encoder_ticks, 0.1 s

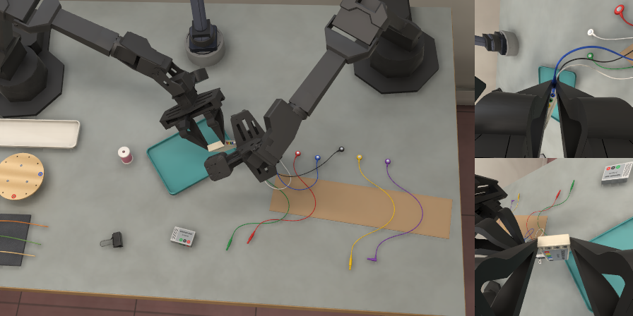R joints 67 21 87 -28 36 -91, 336 35 140, 49 45 -75, 5 -87 -49, 39. L joints 39 31 71 34 96 -27, 332 102 131, -56 -25 -79, 71 34 -62, 5. Camera 1062 192 1541, -44 -7 -90, 2 100 -9
2810,2290,3036,1731,2461,1017,39,2496,2403,2853,2430,3142,1742,5

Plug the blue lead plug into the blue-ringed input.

2810,2290,3036,1731,2461,1017,35,2499,2408,2847,2431,3142,1745,0
